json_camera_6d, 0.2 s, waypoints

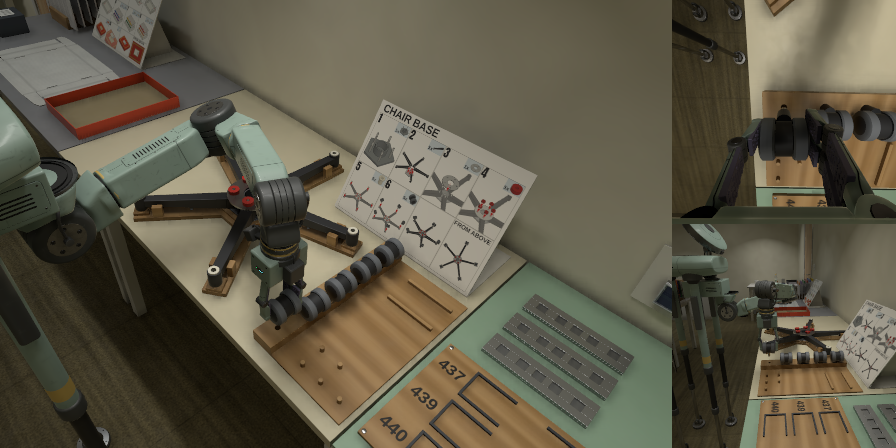R -105 145 915, -8 73 68, 71 -44 56, 52. Base. Camera 828, 6 -75 -66
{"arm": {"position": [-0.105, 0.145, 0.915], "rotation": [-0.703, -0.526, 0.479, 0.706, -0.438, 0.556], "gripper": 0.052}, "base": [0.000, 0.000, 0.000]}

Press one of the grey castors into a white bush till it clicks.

{"arm": {"position": [-0.146, 0.087, 0.940], "rotation": [-0.962, -0.237, 0.134, 0.257, -0.625, 0.737], "gripper": 0.043}, "base": [0.000, 0.000, 0.000]}
